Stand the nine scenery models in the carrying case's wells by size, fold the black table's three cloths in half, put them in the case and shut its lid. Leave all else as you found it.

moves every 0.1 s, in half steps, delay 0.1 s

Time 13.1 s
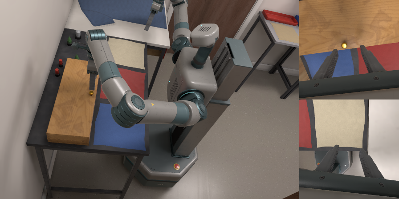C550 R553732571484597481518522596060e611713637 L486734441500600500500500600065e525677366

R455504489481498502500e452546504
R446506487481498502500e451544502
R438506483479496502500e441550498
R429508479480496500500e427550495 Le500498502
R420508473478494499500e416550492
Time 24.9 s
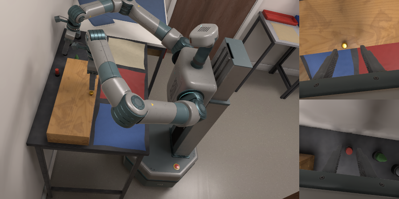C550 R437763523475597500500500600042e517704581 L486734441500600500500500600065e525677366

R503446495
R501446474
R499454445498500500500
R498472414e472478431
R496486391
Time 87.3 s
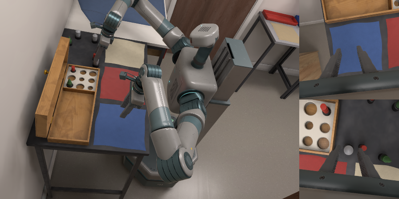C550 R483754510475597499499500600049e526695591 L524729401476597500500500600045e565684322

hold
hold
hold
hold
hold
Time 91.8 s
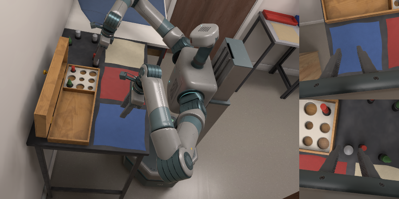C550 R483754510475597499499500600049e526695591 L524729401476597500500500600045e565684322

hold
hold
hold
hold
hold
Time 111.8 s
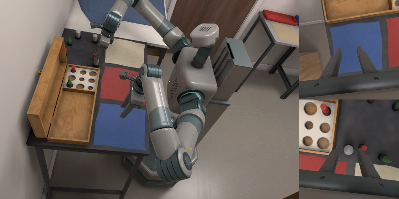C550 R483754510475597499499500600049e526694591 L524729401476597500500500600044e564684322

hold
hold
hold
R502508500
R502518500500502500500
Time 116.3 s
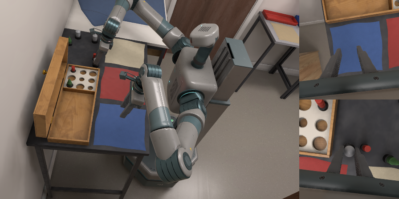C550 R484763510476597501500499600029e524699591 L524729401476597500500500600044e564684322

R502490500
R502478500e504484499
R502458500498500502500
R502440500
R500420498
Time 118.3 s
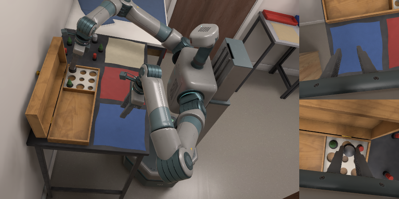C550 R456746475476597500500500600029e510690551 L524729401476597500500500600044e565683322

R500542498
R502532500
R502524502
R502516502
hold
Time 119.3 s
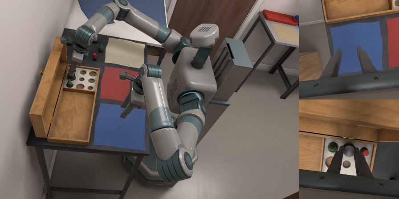C550 R455755474475597500500500600029e508695551 L524729401476597500500500600044e565683322

hold
hold
hold
hold
hold
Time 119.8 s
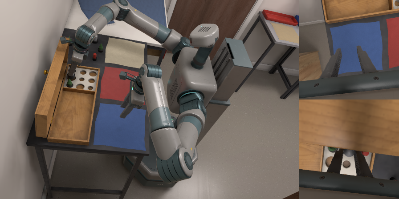C550 R455755474475597500500500600029e508695551 L524729401476597500500500600044e565683322

hold
hold
hold
R504504503
R504510503
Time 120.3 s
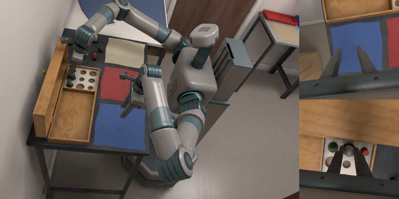C550 R455755474475597500500500600029e508695551 L524729401476597500500500600044e565683322

R504516503
R502518500
R502518500
R502516500
R504512503
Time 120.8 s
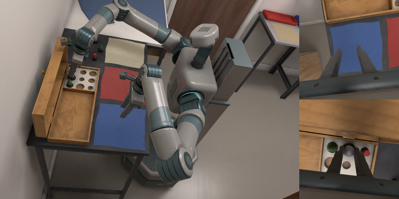C550 R455759474475597500500500600029e507697551 L524729401476597500500500600044e565683322

R504508503500500502500
hold
hold
hold
hold
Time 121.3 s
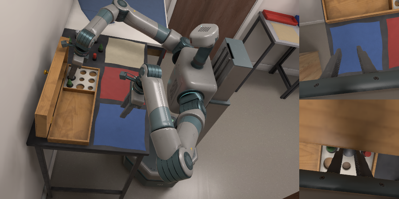C550 R455760474475597500500500600029e507698552 L524729401476597500500500600044e565683322

hold
hold
R502498502500500500510
R502498502500500500509
hold
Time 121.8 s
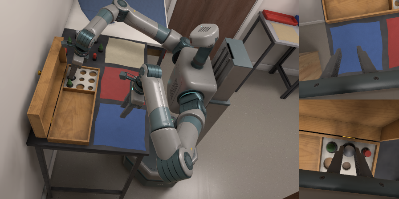C550 R455760474475597500500500600037e507698552 L524729401476597500500500600044e565683322

hold
hold
hold
hold
hold
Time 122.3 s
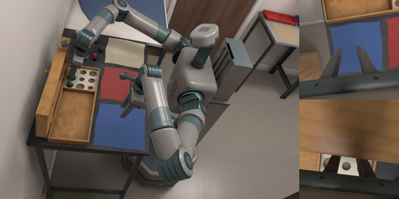C550 R455760474475597500500500600038e507698552 L524729401476597500500500600044e565683322

hold
hold
hold
hold
R504490501
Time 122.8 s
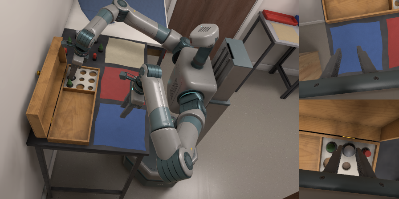C550 R455760474475597500500500600038e507698552 L524729401476597500500500600044e565683322

R508480502
R514460501
R521446506
R529442527
R536446551e523468548
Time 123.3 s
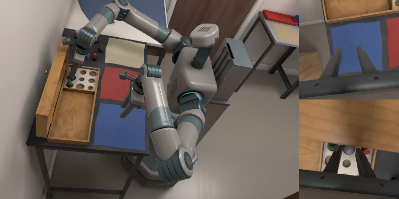C550 R456756474475597500500500600038e508695552 L524729401476597500500500600044e565683322

R545464579500500498500e529478576
R549480598e535488595
R553494609
R554500614
R556500614
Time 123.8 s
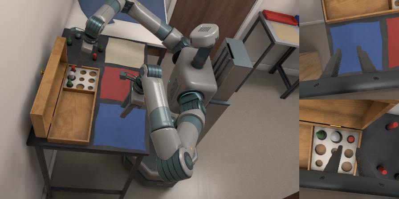C550 R465749489475597500500500600038e514691567 L524729401476597500500500600044e565683322

R554500614500500500503
R553500609
R548502602
R541508586e548512573
R533518568
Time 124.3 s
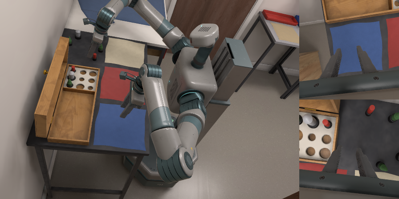C550 R475749511474597499500501600041e525694589 L524729401476597500500500600044e565684322

R525528548
R518536532
R512534521500500498500
R507528514
R505516507
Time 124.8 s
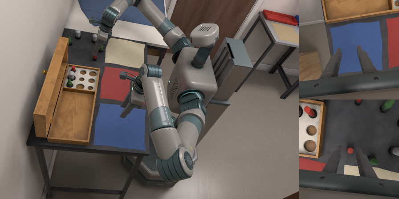C550 R480755521475597500500500600041e531697599 L524729401476597500500500600044e565683322

hold
hold
hold
hold
hold
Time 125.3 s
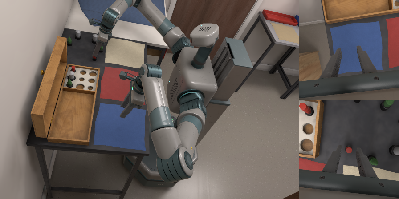C550 R480757522475597500500500600041e531699600 L524729401476597500500500600044e565683322

hold
hold
hold
hold
hold
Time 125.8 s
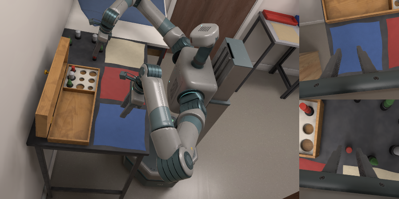C550 R480757522475597500500500600041e531699599 L524729401476597500500500600044e565683322

hold
hold
hold
hold
hold
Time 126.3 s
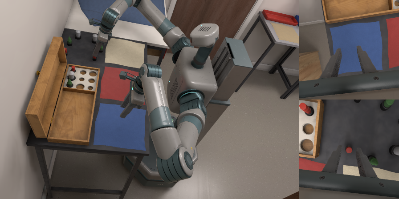C550 R480757522475597500500500600041e531698599 L524729401476597500500500600044e565683322

hold
hold
hold
hold
hold
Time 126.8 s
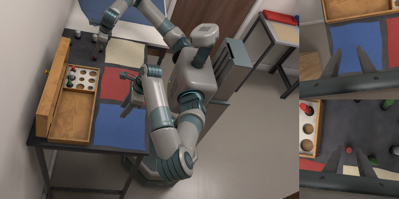C550 R480757522475597500500500600041e531698599 L524729401476597500500500600044e565683322

hold
hold
hold
hold
hold
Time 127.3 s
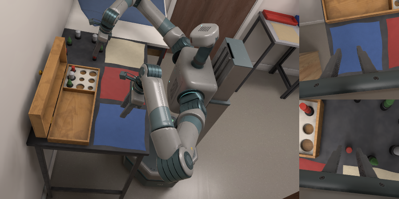C550 R480757522475597500500500600041e531698599 L524729401476597500500500600044e565683322

hold
hold
hold
hold
hold
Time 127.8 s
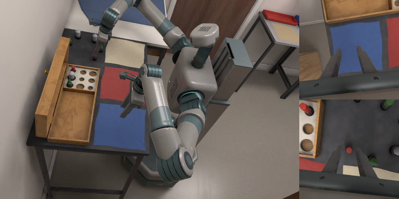C550 R480757522475597500500500600041e531699599 L524729401476597500500500600044e565683322

hold
hold
hold
R502508500
R502518500
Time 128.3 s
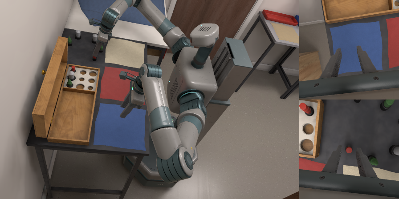C550 R480757522475597500500500600041e531698599 L524729401476597500500500600044e565683322

R504528503
R502528502
R502524502
R502518500
hold
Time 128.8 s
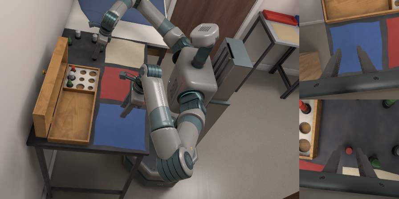C550 R480762522475597500500500600041e531702600 L524729401476597500500500600044e565683322

hold
hold
hold
hold
hold
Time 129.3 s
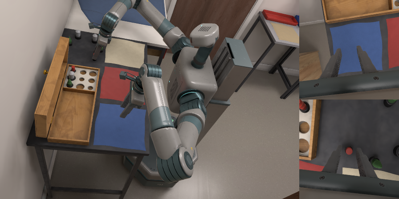C550 R480763522475597500500500600041e531702600 L524729401476597500500500600044e565683322

hold
R502498500502500500496
hold
hold
R502498500500500500496
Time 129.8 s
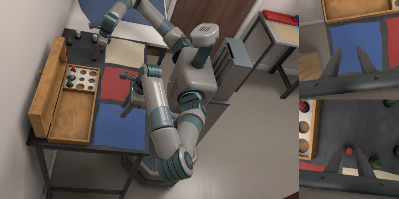C550 R480763522475597500500500600037e531702600 L524729401476597500500500600044e565683322

hold
R502498500500500500496
hold
R502498500500500500496
hold
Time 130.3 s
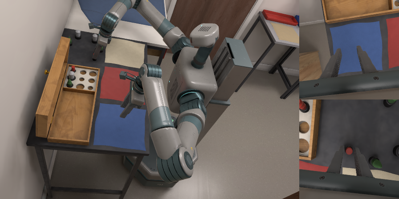C550 R480763522475597500500499600025e531702600 L524729401476597500500500600044e565683322

R502498500500500500496
hold
R502498500500500500496
hold
R502500500500500500496
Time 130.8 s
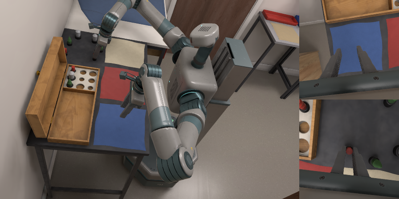C550 R480763522476597500500499600019e531702600 L524729401476597500500500600044e565683322

hold
hold
hold
hold
hold
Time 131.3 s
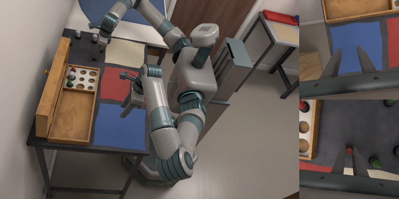C550 R480763522476597501500499600018e530702600 L524729401476597500500500600044e565683322

hold
hold
hold
hold
hold
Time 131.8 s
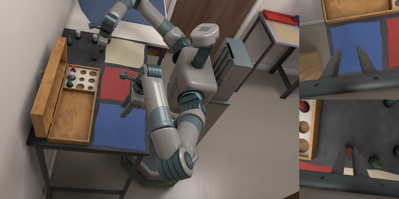C550 R480763522476597501500499600018e530702600 L524729401476597500500500600044e565683322

R502490500
R502478500
R502458500498500502500
R500442498e507470495
R499428485
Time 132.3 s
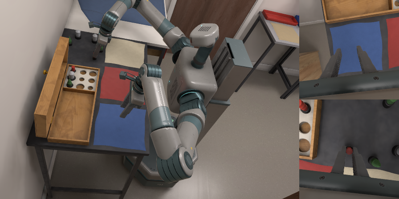C550 R480761522476597500500500600018e531701600 L523729401476597500500500600044e565683322

R492422468
R485438436
R480460412
R476482393
R474492388e443478400
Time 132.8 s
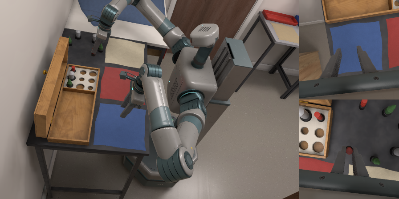C550 R478748514475597500500500600018e527693592 L524729401476597500500500600044e565683322

R474496388e449480401
R475498395
R478498401
R479500408
R481500416
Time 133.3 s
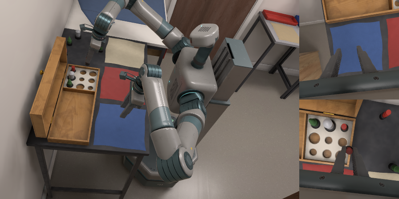C550 R472747490476597500500500600018e516689568 L524729401476597500500500600044e565683322

R483502425
R487512436
R490526449
R492538468
R496542481
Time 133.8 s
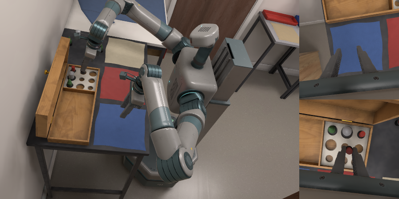C550 R469750476475597500500500600018e511690556 L524729401476597500500500600044e565683322

R499540494
R502538498
R502534500
R502528500
R502522502
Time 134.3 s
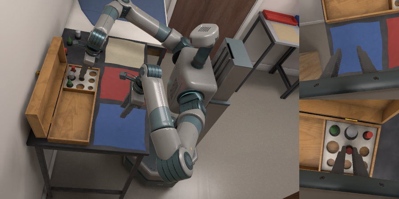C550 R468758474475597500500500600018e509695556 L524729401476597500500500600044e565683322

R502514502
R502508502
hold
hold
hold
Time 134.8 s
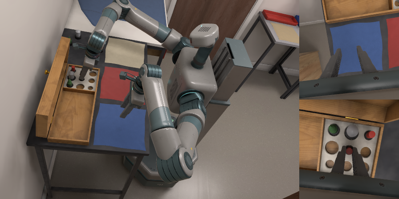C550 R468761474475597500500500600018e509696556 L524729401476597500500500600044e565683322

hold
hold
hold
hold
hold
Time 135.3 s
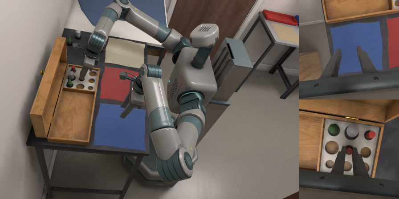C550 R468761474475597500500500600018e509696556 L524729401476597500500500600044e565683322

hold
R502498502500500500510
hold
hold
hold
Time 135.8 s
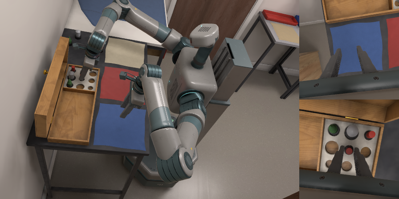C550 R468761474475597500500500600028e509696556 L524729401476597500500500600044e565683322

hold
hold
hold
hold
hold
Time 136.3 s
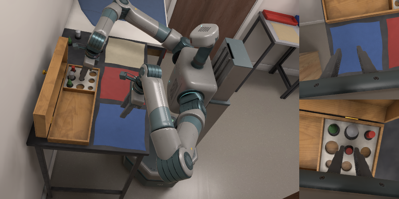C550 R468761474475597500500500600028e509696556 L524729401476597500500500600044e565683322

hold
R502496500
R506488501
R510478502
R516460503e510472502
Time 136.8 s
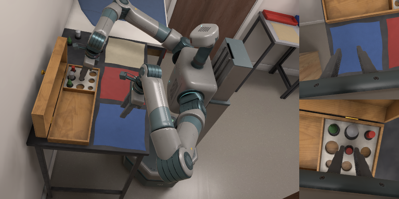C550 R468761474475597500500500600028e509696556 L524729401476597500500500600044e565683322

R520448510
R525448536
R527456567500500500504
R528474598
R529486614
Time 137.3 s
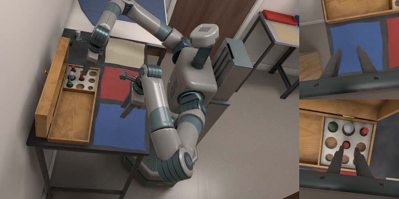C550 R473752480475597500500500600032e514690564 L524729401476597500500500600044e565683322

R529496623500500500503
R531498625500500500505
R530500627e558516612
R530500627500500498503e563516609
R530500627e568518604
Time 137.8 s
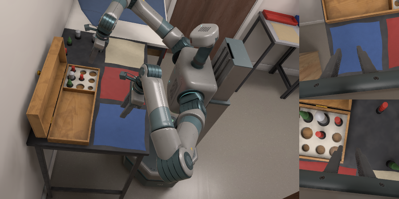C550 R478751505474597499500501600040e524693588 L524729401476597500500500600044e565684322

R531500625e571522601
R530500621
R527500612502500500504
R524500599
R523500587
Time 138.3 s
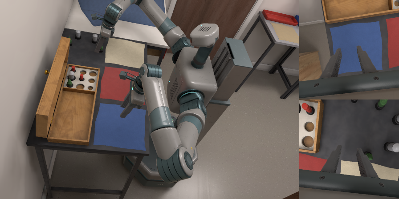C550 R483751527475597499499501600044e536696604 L524729401476597500500500600044e565683322

R517502573
R516504561
R513508546
R509508533
hold
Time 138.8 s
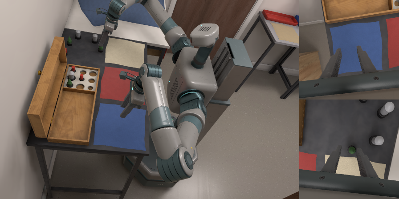C550 R487752542475597500499500600044e547701615 L524729401476597500500500600044e565683322

hold
hold
hold
hold
hold
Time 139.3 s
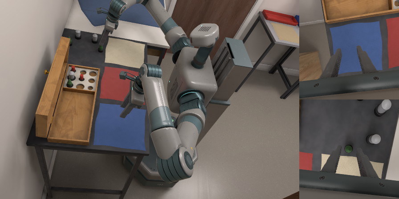C550 R487753544475597500499500600044e548702615 L524729401476597500500500600044e565683322

R502498500
hold
hold
hold
hold
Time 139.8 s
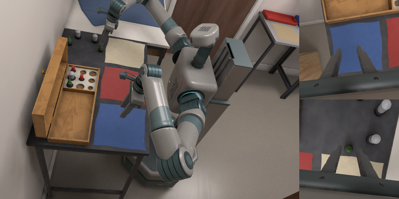C550 R487753544475597500499500600044e548702615 L524729401476597500500500600044e565683322

hold
R502508500
R502518500e500504500
R502532500e500510502
R502540500e498516502
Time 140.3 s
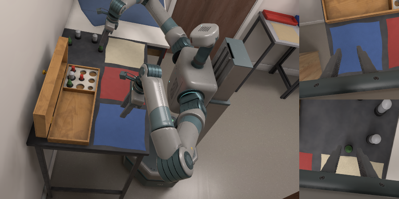C550 R487754544475597500500500600044e548702615 L524729401476597500500500600044e565683322

R502542498e497518504
R502542500500502500500
R502536500
R502528500
R502520498
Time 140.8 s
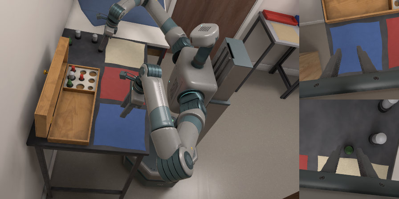C550 R487763544475597500500500600044e548706616 L524729401476597500500500600044e565683322

R502514500
hold
hold
hold
hold
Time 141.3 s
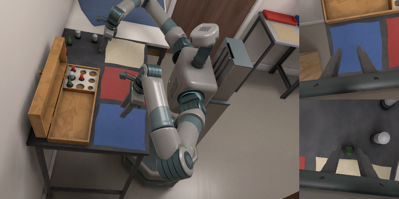C550 R487766544475597500501500600044e548707616 L524729401476597500500500600044e565683322

hold
hold
R502498498500500500496
hold
hold
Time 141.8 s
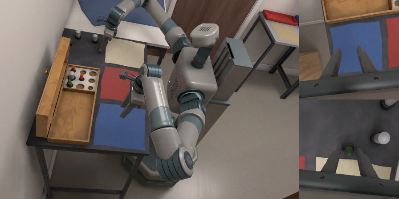C550 R487766544475597500501500600040e548707616 L524729401476597500500500600044e565683322

R502498500500500500496
hold
R500498500500500500496
hold
R502498500500500500496
